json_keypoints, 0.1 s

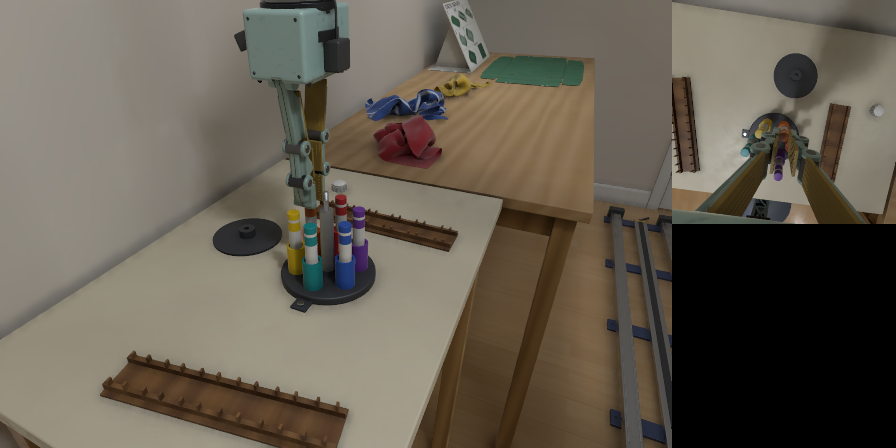R 799 -69 128, 0 -1 -100, 0 -100 1, 16. Camera 497 432 407, 40 -77 -50, -89 -45 -2
{"arm": {"points": [799.7, -68.1, 247.8, 799.2, -50.8, 127.7, 799.3, -86.7, 127.9]}}

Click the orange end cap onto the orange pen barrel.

{"arm": {"points": [799.8, -68.2, 246.7, 799.3, -45.3, 126.6, 799.4, -92.4, 126.9]}}
